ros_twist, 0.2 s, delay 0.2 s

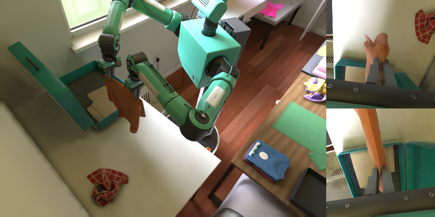R 608 -11 1136, 10 5 -99, 89 44 11, 8. L 521 162 1135, 9 5 -99, 89 44 10, 8. Base. Camera 690 845 1896, -27 -58 -77, -93 37 5

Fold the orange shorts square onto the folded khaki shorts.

right_twist: {linear: {x: 0.112, y: -0.134, z: 0.011}, angular: {x: 0.07, y: -0.07, z: -0.01}}
right_gripper: {position: 0.006}
left_twist: {linear: {x: 0.111, y: -0.130, z: 0.012}, angular: {x: 0.03, y: -0.08, z: -0.01}}
left_gripper: {position: 0.005}
cmd_vel: {linear: {x: 0.000, y: 0.000}, angular: {z: 0.00}}
